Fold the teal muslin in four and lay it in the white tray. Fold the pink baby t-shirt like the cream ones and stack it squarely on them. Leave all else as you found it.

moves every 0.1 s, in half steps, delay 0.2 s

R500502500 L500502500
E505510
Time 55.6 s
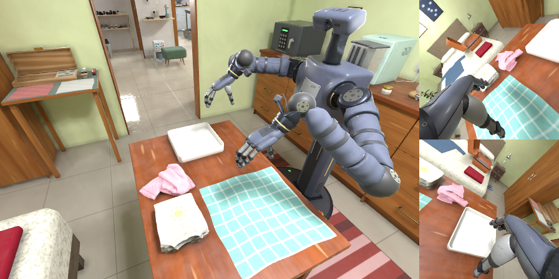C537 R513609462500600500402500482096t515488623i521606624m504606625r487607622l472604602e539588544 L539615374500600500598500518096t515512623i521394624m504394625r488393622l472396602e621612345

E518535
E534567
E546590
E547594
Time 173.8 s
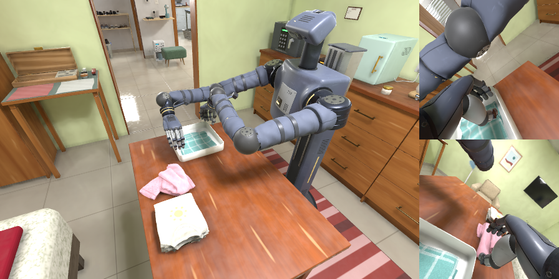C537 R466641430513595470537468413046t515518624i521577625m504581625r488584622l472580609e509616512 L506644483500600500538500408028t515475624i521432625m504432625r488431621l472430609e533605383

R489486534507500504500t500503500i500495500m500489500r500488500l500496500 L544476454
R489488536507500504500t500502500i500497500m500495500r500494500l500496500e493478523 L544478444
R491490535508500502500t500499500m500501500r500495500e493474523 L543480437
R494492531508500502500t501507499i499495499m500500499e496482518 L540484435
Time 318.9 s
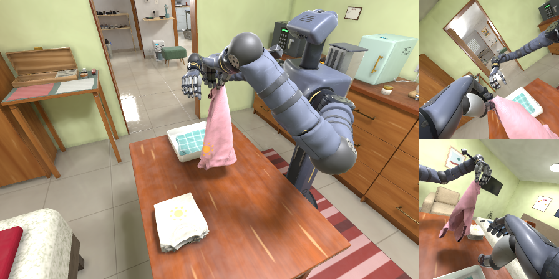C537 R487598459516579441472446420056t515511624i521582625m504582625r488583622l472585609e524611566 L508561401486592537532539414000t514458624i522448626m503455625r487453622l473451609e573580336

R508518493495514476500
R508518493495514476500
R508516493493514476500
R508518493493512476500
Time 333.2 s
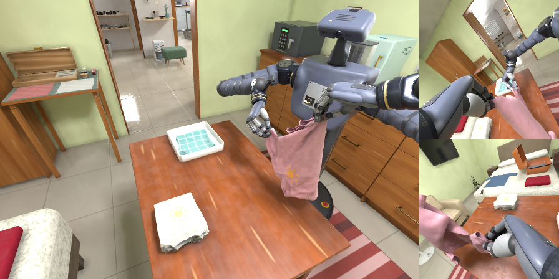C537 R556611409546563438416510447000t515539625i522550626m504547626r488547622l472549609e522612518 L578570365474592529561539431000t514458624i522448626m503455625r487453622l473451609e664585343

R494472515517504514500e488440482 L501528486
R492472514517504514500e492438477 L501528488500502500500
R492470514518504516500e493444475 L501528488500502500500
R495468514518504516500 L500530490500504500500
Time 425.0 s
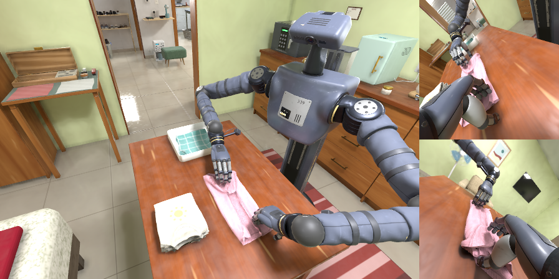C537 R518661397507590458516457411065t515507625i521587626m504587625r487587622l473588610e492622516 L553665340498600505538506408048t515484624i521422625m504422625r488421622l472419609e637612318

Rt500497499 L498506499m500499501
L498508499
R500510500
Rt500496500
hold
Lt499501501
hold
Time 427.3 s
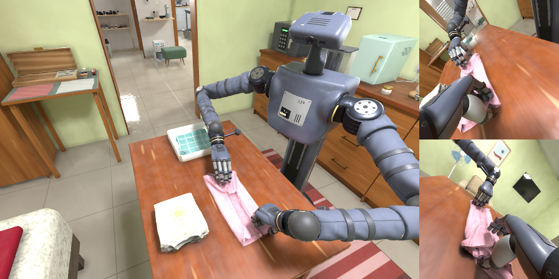C537 R518661397507590458516457411065t515507625i521587626m504587625r487587622l473588610e492623516 L551665342498600504538504408018t515471625i521438626m504437625r488438622l472438609e636612318

L499510502t500495500i500506500m500504500r500505500l500505500
L499510502t500495500i500506500m500504501r500505500l500505500
L499510502t500494500i500507500m500504501r500505500l501505500
L499510502t500494500i500507499m500504501r500505500l501505500
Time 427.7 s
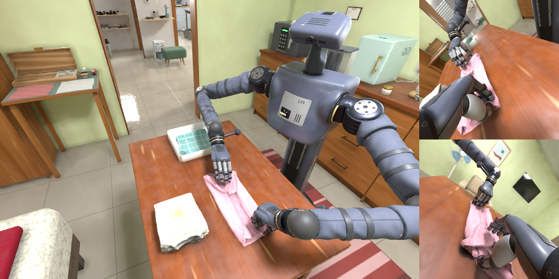C537 R518661397507590458516457411065t515507625i521587626m504587625r487587622l473588610e492623516 L551665343498600504538504408007t515466625i521445626m504442625r487444622l472444609e636613318

L499510502t500493499i500507498m500505500r500506500l500505500
Rt501494500 Lt500491499m500499500r500506500l500504500
L500510500t501489497i499506498m500501499
Lt503476491i498513495m500505498
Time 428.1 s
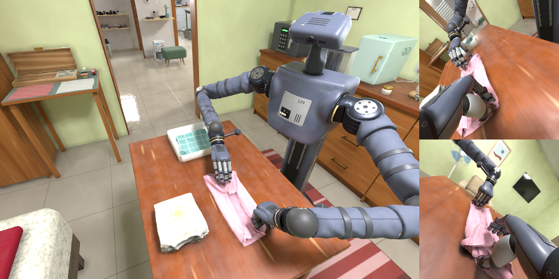C537 R518661397507590458516457411065t515507625i521587626m504587625r487587622l473588610e492623516 L551665344498600504538504408001t515463626i522449626m504446625r487451622l472450609e635613318

Rt501494499 Lt505465482i497520491m500509496
Lt506461479i497523489m500509496
hold
Lm501509496
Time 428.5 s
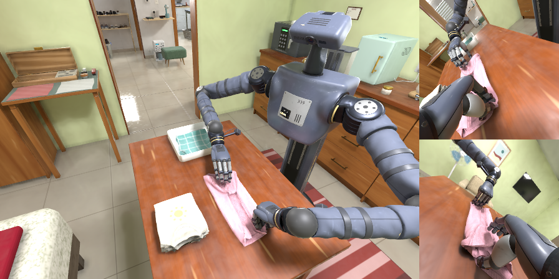C537 R518661397507590458516457411066t515506624i521587626m504587625r487587622l473588610e492623516 L551665344498600504538504408000t513459625i522450626m503447624r487453622l473451609e635613318

Rt501495500 Lt507463480
hold
R499510502
R499512504
R498512509
R498512509
R500512507
R500514507
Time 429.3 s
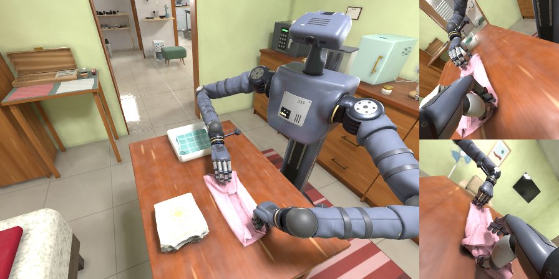C537 R518661397507590457516457411064t515508624i521587626m504587625r487587622l473588610e493622517 L551665344498600504538504408000t513459624i522450626m504447624r487453622l473451609e635613318

R498514509t501492500
R500514510
R498514509t501489500
R498514509
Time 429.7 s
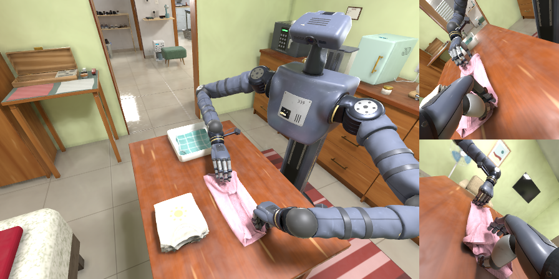C537 R518661399507590457516457411062t515510624i521587626m504587625r487587622l473588610e493622518 L551665344498600504538504408000t513459624i522450626m504447624r487453622l473451609e635613318

R497514510t502487499
R499516512t501486499
R500516510t501485499
R498514509t501484499
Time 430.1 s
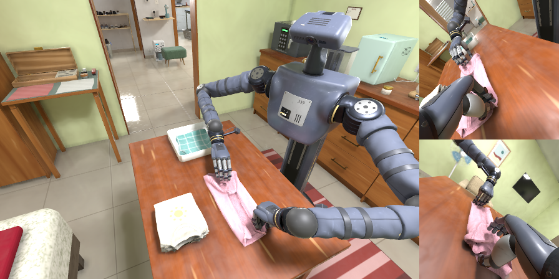C537 R518661400507590457516457411061t516511625i521587626m504587625r487587622l473588610e493621520 L551665344498600504538504408000t513459624i522450626m504447624r487453622l473451609e635613318

R497516510t501483499
R497516510t501482498
R499516512
R497518510t501482498
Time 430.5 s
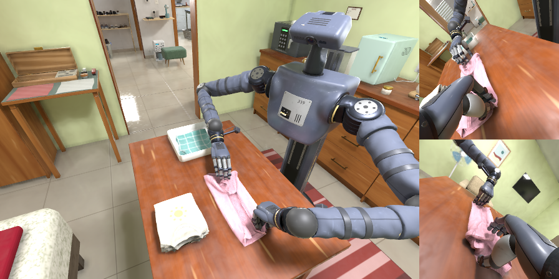C537 R518661402507590457516457411062t515510625i521587626m504587625r487587622l473588610e494620521 L551665344498600504538504408000t513459624i522450626m504447624r487453622l473451609e635613318

R497518510
R497518510
R497518510
Rt500485498
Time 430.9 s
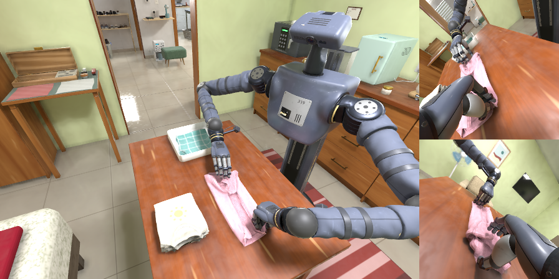C537 R518661403507590457516457411065t516507624i521587626m504587625r487587622l473588610e494619522 L551665344498600504538504408000t513459624i522450626m504447624r487453622l473451609e635613318

hold
Rt500486498
Rt501487498
R499516504t501488498
R500516507t501489498
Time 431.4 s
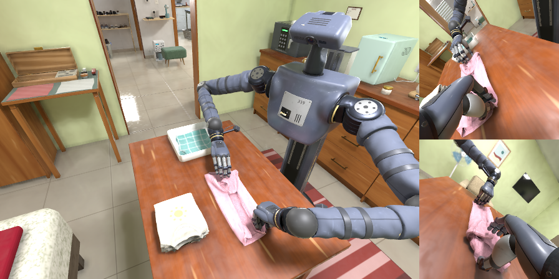C537 R518661404507590457516457411065t516507623i521587626m504587625r487587622l473588610e494618523 L551665344498600504538504408000t513459624i522450626m504447624r487453622l473451609e635613318

R498514509t501487498
R498514509
R500514507t500487499
R500516507
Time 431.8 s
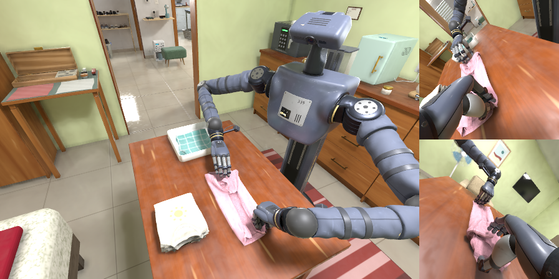C537 R518661405507590457516457411065t516507622i521587626m504587625r487587622l473588610e494618524 L551665344498600504538504408000t513459624i522450626m504447624r487453622l473451609e635613318

R498516509
R500516510
R500516510
R498516509
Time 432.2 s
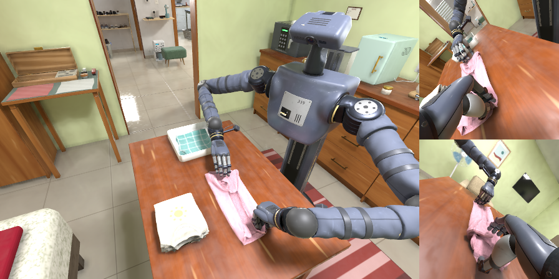C537 R518661406507590457516457411065t515507622i521587626m504587625r487587622l473588610e495617525 L551665344498600504538504408000t513459624i522450626m504447624r487453622l473451609e635613318

R500516507
hold
hold
hold
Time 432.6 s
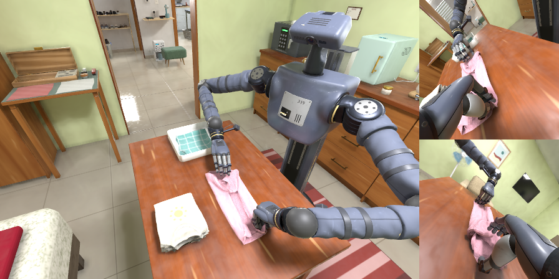C537 R518662407507590457516457411065t515507622i521587626m504587625r487587622l473588610e495617526 L551665344498600504538504408000t513459624i522450626m504447624r487453622l473451609e635613318

R498508503
R498496503t502487499
R498482503
R499470502t501495500
R499462494503498500500t499507503
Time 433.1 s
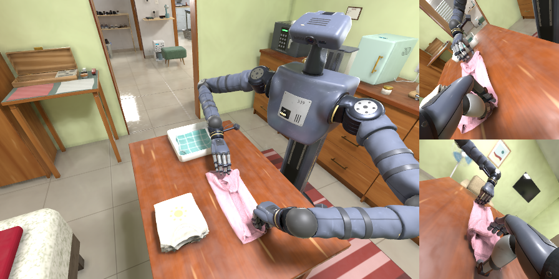C537 R518660408507590458516457411076t516496621i521587626m504587625r487587622l473588610e495616526 L551665344498600504538504408000t513459624i522450626m504447624r487453622l473451609e635613318

R498460489506496502500t499510503
R499460482509494502500t499509502
R499462474509492502500t499505501
R498466463510492500500
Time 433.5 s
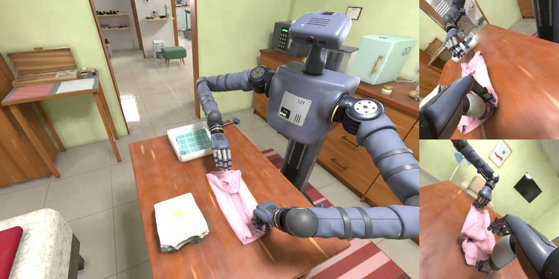C537 R518651406507592461518461410068t516504624i521587626m504587625r487587622l473588610e492612524 L551665344498600504538504408000t513459624i522450626m504447624r487453622l473451609e635613318

R497468455510494500500
R497474455509494502500t500501500
R499480459508496503500
R499488469506496502500
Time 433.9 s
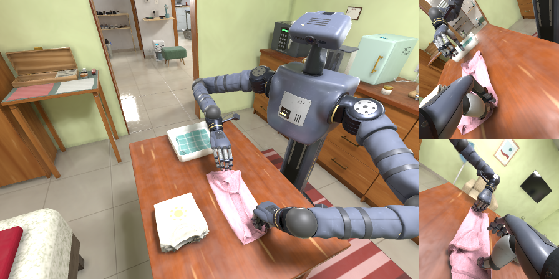C537 R517644398509594468523467408066t515506625i521587626m504587625r487587622l473588610e487611512 L551665344498600504538504408000t513459624i522450626m504447624r487453622l473451609e635613318

R497492478
R497498488
R499502494500500500500
hold
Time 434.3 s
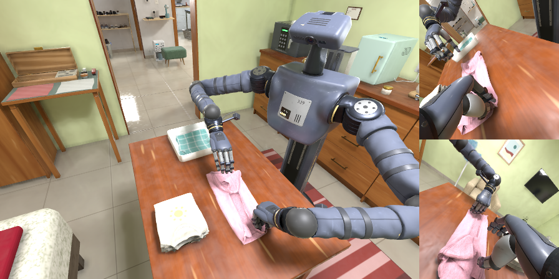C537 R517641393508595471525470408066t515506624i521587626m504587625r487587622l473588610e485611505 L551665344498600504538504408000t513459624i522450626m504447624r487453622l473451609e635613318

hold
R500502500
hold
R499502494502500501500t500505500i500496500m500495500r500495500l500498500
R499500482l500498500
R498500466504498501500i500496500m500495500r500495500l500499499
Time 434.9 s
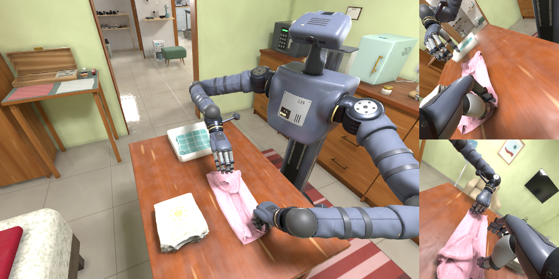C537 R517641392508596472525471408064t515507624i521586626m504586625r487586622l473587610e485611504 L551665344498600504538504408000t513459624i522450626m504447624r487453622l473451609e635613318

R498498453508496503500t500504500i500496500m500495500r500495500l499502499
R499498442508494503500t500504500i500495500l499503498
R501498436509494502500t500501500i501500500m500499500l499501498
R502498431510494503500t500509499i500496499m500497499l499498498e494482412
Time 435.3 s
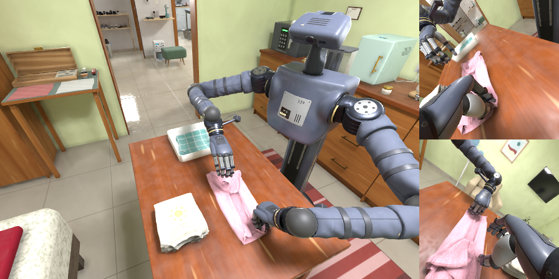C537 R517640383507597476528475407052t515513624i521580626m504580625r487580622l473583611e483611492 L551665344498600504538504408000t513459624i522450626m504447624r487453622l473451609e635613318

R505498431509494504500t500502500i500499500m500499500l499504498e498478413
R508500430509494504500t500506500i500495500m500497500l499499499
R508502433509494504500t500497500i500500501m500501500
R508502433509494504500i500501500
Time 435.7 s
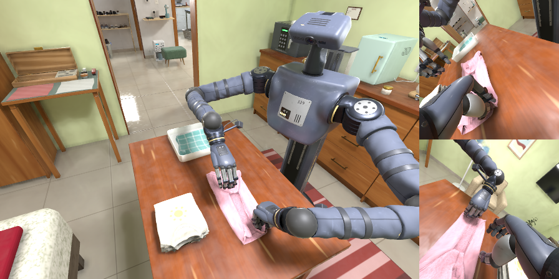C537 R518640369506598484533483407045t515518624i521578625m504578625r487579622l472584609e483608474 L551665344498600504538504408000t513459624i522450626m504447624r487453622l473451609e635613318

R509502432509494504500m500501500
R512502431509496504500
R516504429509498504500
R520510427509500504500
